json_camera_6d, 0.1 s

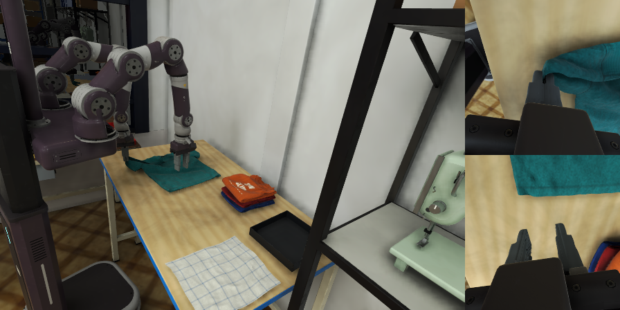R -229 51 1215, -11 91 41, 66 -24 71, 35. L -548 17 1392, -5 92 40, 91 -12 39, 3. Base. Camera 711, 11 -91 -41
{"right": {"position": [-0.229, 0.051, 1.215], "rotation": [-0.744, -0.348, 0.571, 0.659, -0.240, 0.713], "gripper": 0.035}, "left": {"position": [-0.548, 0.017, 1.392], "rotation": [-0.402, -0.383, 0.832, 0.914, -0.121, 0.386], "gripper": 0.003}, "base": [0.000, 0.000, 0.000]}

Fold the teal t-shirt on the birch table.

{"right": {"position": [-0.229, 0.051, 1.214], "rotation": [-0.744, -0.349, 0.571, 0.659, -0.239, 0.713], "gripper": 0.035}, "left": {"position": [-0.557, 0.036, 1.390], "rotation": [-0.427, -0.326, 0.844, 0.904, -0.188, 0.384], "gripper": 0.000}, "base": [0.000, 0.000, 0.000]}
